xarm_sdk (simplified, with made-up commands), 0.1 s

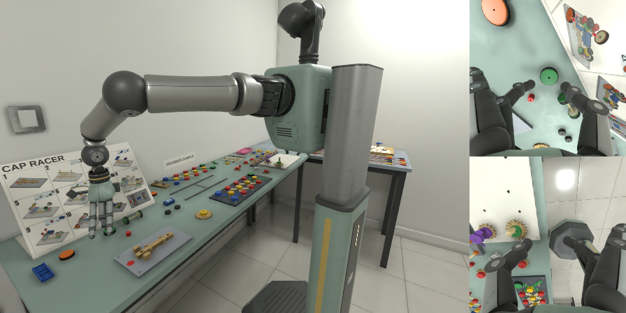R 349 -444 112, 1 0 -100, -98 -21 -1, 51, tips 0 -35 145, 23 100 131, 0 33 147, -23 102 129. L 439 601 50, -3 1 -100, 91 -42 -4, 42, tips 0 31 145, 23 -101 131, 0 -29 147, -23 -99 133. Base. Camera -343 751 460, 69 -67 -27, -70 -71 -1
right.set_servo_cartesian([348.5, -443.8, 112.4, -179.6, 0.1, -78.2])
right.set_gripper_position(341)
right.move_thumb(0.0, -35.1, 145.3)
right.move_index(23.0, 100.5, 131.1)
right.move_middle(0.0, 33.1, 146.6)
right.move_ring(-23.0, 102.1, 129.2)
left.set_servo_cartesian([438.6, 601.5, 49.5, -178.0, 0.4, 65.1])
left.set_gripper_position(281)
left.move_thumb(0.0, 30.6, 144.7)
left.move_index(23.0, -100.7, 130.9)
left.move_middle(0.0, -28.8, 146.8)
left.move_ring(-23.0, -98.6, 132.7)
base.move(0.0, 0.0, 0.0)

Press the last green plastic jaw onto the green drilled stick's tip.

right.set_servo_cartesian([348.2, -444.0, 112.4, -179.6, 0.1, -78.2])
right.set_gripper_position(346)
right.move_thumb(0.0, -35.2, 144.6)
right.move_index(23.0, 102.8, 128.9)
right.move_middle(0.0, 33.1, 146.3)
right.move_ring(-23.0, 101.6, 129.8)
left.set_servo_cartesian([438.2, 601.0, 48.1, -178.0, 0.3, 65.3])
left.set_gripper_position(282)
left.move_thumb(0.0, 31.1, 144.3)
left.move_index(23.0, -102.6, 129.3)
left.move_middle(0.0, -29.5, 146.1)
left.move_ring(-23.0, -101.6, 129.6)
base.move(0.0, -0.2, 0.0)
